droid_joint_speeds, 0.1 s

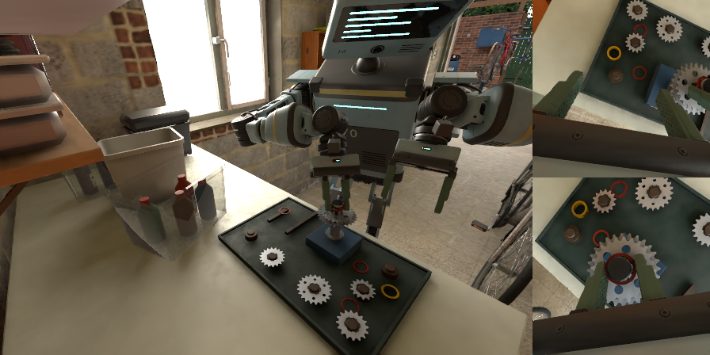R joints 105 13 -75 101 -123 83 50, 535 58 136, 45 30 -84, 56 -83 0, 33. L joints 114 53 -76 128 -116 87 67, 511 204 184, 57 -6 -82, -11 -99 0, 90. Torso joints 411. Base. Camera 1036 187 480, -74 -49 -46, -53 85 -5

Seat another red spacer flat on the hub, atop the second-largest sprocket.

[0.00, 0.00, 0.00, 0.01, 0.00, 0.00, 0.01, 0.56, 0.05, -0.03, 0.05, -0.03, 0.07, 0.05, -0.02, 0.18, 0.000, 0.000, 0.000, 0.00]
